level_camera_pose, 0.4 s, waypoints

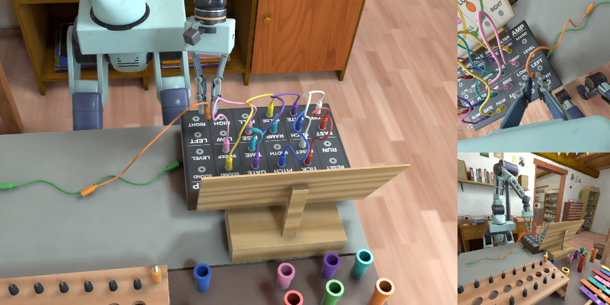R -6 801 820, 0 92 -38, -99 7 15, 11. Base. Camera 933, 4 76 65, 100 -5 0
R499700455500592462401507515011 B500500500

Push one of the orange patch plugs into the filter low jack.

R507704453497585448400500505000
